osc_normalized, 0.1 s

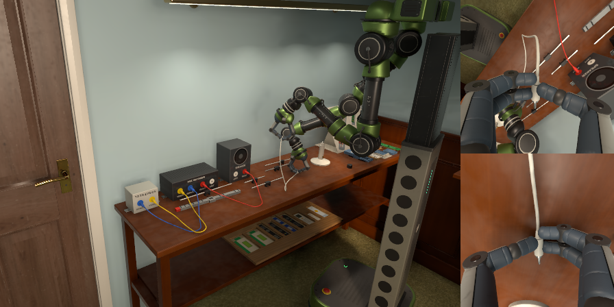R 454 2 0, -4 -1 -100, 100 8 -4, 1, tips 0 -8 125, 12 10 130, -12 12 131. L 437 248 265, 3 3 -100, 91 40 4, 1, tips 0 8 126, 12 -9 130, -12 -12 131. Base. Camera -361 1659 820, 57 -73 -37, -78 -62 2

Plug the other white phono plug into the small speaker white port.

[0.000, 0.000, 0.000, 0.000, 0.000, 0.000, 1.00, 0.000, 0.000, 0.000, 0.000, 0.000, 0.000, 0.000, 0.000, 0.000, 0.000, 0.000, 0.000, 0.000, 0.000, 0.000, 1.00, 0.000, 0.000, 0.000, 0.000, 0.000, 0.000, 0.000, 0.000, 0.000, 0.000, 0.000, 0.000]
